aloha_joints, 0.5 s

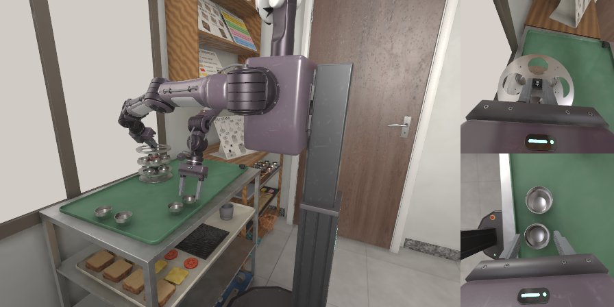R joints 90 12 -117 103 -44 -4 -96, 373 79 50, -2 34 -94, 100 7 0, 68. L joints 89 -3 -122 26 -22 53 -103, 712 -73 183, 9 -70 -71, -99 -13 0, 20. Torso joints 754. Base. Camera -169 769 464, 45 -85 -27, -88 -47 1
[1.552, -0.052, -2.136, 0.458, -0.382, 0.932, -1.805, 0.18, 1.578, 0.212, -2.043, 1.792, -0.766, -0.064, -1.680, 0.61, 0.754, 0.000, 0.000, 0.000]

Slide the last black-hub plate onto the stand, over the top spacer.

[1.529, -0.076, -2.154, 0.406, -0.364, 0.956, -1.798, 0.32, 1.563, 0.206, -2.052, 1.776, -0.756, -0.068, -1.691, 0.42, 0.754, 0.000, 0.000, 0.000]
